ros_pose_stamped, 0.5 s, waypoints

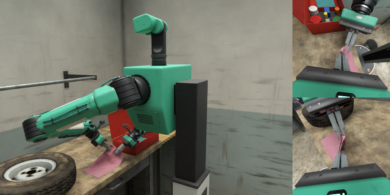R 398 -64 72, 41 71 -58, 84 -53 -5, 3. L 436 -28 104, -23 -60 -77, -93 36 0, 3. Base. Camera -492 971 656, 53 -83 -17, -84 -54 -2
right_pose: {position: {x: 0.3978, y: -0.0639, z: 0.0716}, orientation: {x: -0.784, y: -0.418, z: -0.389, w: 0.242}}
right_gripper: {position: 0.0026}
left_pose: {position: {x: 0.4361, y: -0.0275, z: 0.1041}, orientation: {x: 0.530, y: -0.777, z: 0.193, w: 0.280}}
left_gripper: {position: 0.0030}
base: {forward: 0.0000, left: 0.0000, turn_left: 0.000}

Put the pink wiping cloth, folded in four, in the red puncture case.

right_pose: {position: {x: 0.3973, y: -0.0642, z: 0.0714}, orientation: {x: -0.785, y: -0.418, z: -0.388, w: 0.243}}
right_gripper: {position: 0.0000}
left_pose: {position: {x: 0.4360, y: -0.0283, z: 0.1049}, orientation: {x: 0.530, y: -0.777, z: 0.192, w: 0.279}}
left_gripper: {position: 0.0240}
base: {forward: -0.0007, left: 0.0001, turn_left: 0.000}
